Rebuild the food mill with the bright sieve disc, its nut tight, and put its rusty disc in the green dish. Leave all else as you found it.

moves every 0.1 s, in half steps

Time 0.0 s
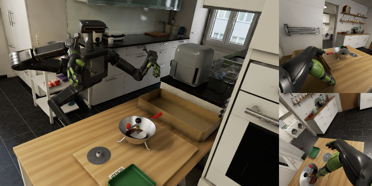C527 R445587457580548466453517413096t515488623i521606624m504606625r487607622l472604602e349588489 L529613555461567436439533572096t515512623i521394624m504394625r487393622l472396602e514651644

R499498504 L500498502
R499494504 L500494502
R500484502e500486500 L500484502e500486500
R500470502e500472500 L499472504e500474502
R501456504e500460500 L501460504e500462500
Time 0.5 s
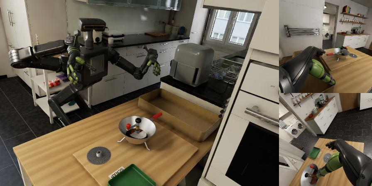C527 R445583457580549466453517413096t515488623i521606624m504606625r487607622l472604602e349585489 L529609555461567436439533572096t515512623i521394624m504394625r487393622l472396602e514648644

R501448504e501452502 L501450504e502454499
R500446502e499448504 L500446502e503450497
R500452502e500454502 L500452502e500454500
R499454504e500458500 L500456502e500458500
R499458504e500462498 L499460504e500462500
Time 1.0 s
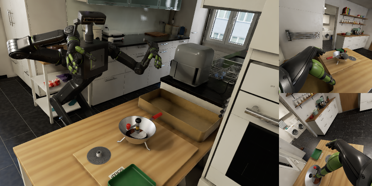C527 R445570457580549466453517413096t515488623i521606624m504606625r487607622l472604602e349572489 L529596554461567436439533572096t515512623i521394624m504394625r487393622l472396602e515636643

R499458504e500460500 L499458504e500462500
R499456504e500460500 L499456504e500460500
R499458504e500460500 L499458504e500460500
R499458504e500460498 L500460502e500460502
R499456504e500458500 L500458502e500460502
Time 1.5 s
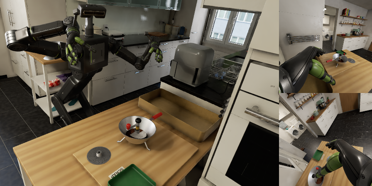C527 R445559457580549466453517413096t515488623i521606624m504606625r487607622l472604602e349562489 L529585554461567436439533572096t515512623i521394624m504394625r487393622l472396602e514625643

R499454504e500458500 L499456504e500458500
R499456504e500460500 L499456504e500460500
R499464504e500466498 L499462504e498464501
R499474504e500476494 L499474504e495474505
hold
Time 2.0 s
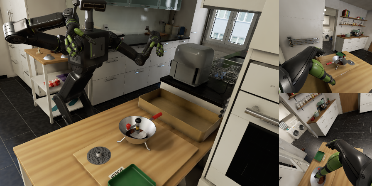C527 R445550457580549466453517413096t515488623i521606624m504606625r487607622l472604602e349552489 L529576555461567436439533572096t515512623i521394624m504394625r487393622l472396602e514615644

hold
hold
hold
hold
hold
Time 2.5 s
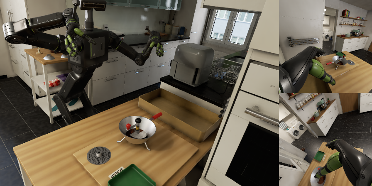C527 R445550457580549466453517413096t515488623i521606624m504606625r487607622l472604602e349552489 L529576555461567436439533572096t515512623i521394624m504394625r487393622l472396602e514615644

B502494503
B506483508
B510471514
B513461518
B516453522
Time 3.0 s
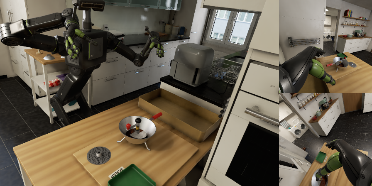C527 R449550446582549469457516411096t515488623i521606624m504606625r487607622l472604602e351552475 L529576547464567434435533569096t515512623i521394624m504394625r487393622l472396602e510615636

B518448524
B519446526
B519448525
B518451524
B515457521
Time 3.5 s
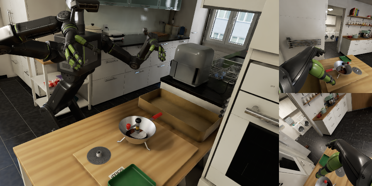C527 R460550420584549477465517408096t515488623i521606624m504606625r487607622l472604602e360551441 L530576528470567432429533563096t515512623i521394624m504394625r487393622l472396602e503615616

B512466517
B508476511
B504488506
hold
hold
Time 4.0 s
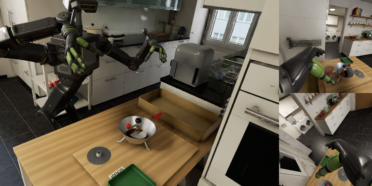C527 R464550413585548479468517407096t515488623i521606624m504606625r487607622l472604602e364551428 L531576523472567431428533561096t515512623i521394624m504394625r487393622l472396602e500615609

hold
hold
hold
hold
hold
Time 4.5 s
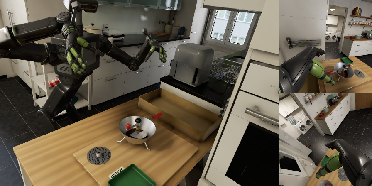C527 R464550412585549480468517407096t515488623i521606624m504606625r487607622l472604602e364552428 L531576522472567431428533561096t515512623i521394624m504394625r487393622l472396602e501615608

hold
hold
hold
hold
Li501500500r500511501l500502501
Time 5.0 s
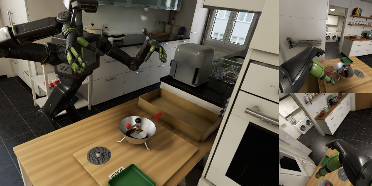C527 R464550413585549479468517407096t515488623i521606624m504606625r487607622l472604602e364552428 L531576523472567431428533561096t515512623i521394624m504394625r487393622l472396602e501615608

Li502500500m501500500r500542494l502524507
Lm502500500r502564467l506554496
Li502500500r503553448l507562468
Lr502525452l504540454
Ll502514464
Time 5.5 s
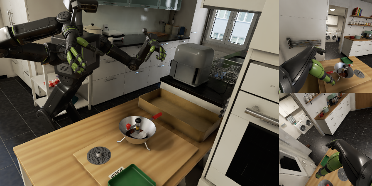C527 R464550413585548479468517407096t515488623i521606624m504606625r487607622l472604602e364552428 L531576523472567431428533561096t515512623i524395624m506394625r490460571l478462570e501615608

hold
Lr500500498l501500497
Lr500500499l501500498
Ri501500500r500489501l500498501 Ll501500498
Ri502500500m501500500r500458494l502476507
Rm502500500r502436467l506446496 Ll500500498
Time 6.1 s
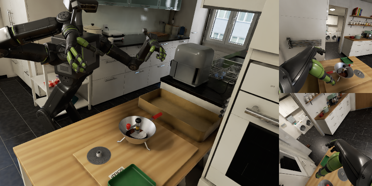C527 R464550413585549479468517407096t515488623i522605624m504606625r487580621l473591608e364552428 L531576523472567431428533561096t515512623i524395624m506394625r490460566l479462562e501615608

Ri502500500m502500500r503447447l507438468
Rr502475452l504460454
Rl502486464 Ll500499499
hold
Rr500500498l501500497
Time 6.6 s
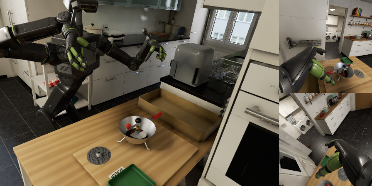C527 R464550413585549479468517407096t515488623i524605624m506606625r490540567l479538563e364552428 L531576523472567431428533561096t515512623i524395624m506394625r490460566l478461560e501615608

R499498504r500500499l501500498
R503502505505498497500l501500498
R508510508512496495500e501508496
R513520514520494493500l500500498e499508498
R518526519527490490500e499514496
R524532527534488486500e502522492
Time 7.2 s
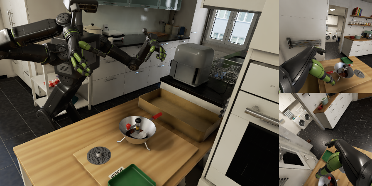C527 R467555416588546490474531409096t515488623i524605624m506606625r490540566l479538561e364554427 L531576523472567431428533561096t515512623i524395624m506394625r490460566l478461560e501615608

R530534535544488482500l500501499e502526490
R534536544554486481500e507530489
R539530551561486478500e507534487
R543526560570486474500e514536487
R543518567579488473500e512540486
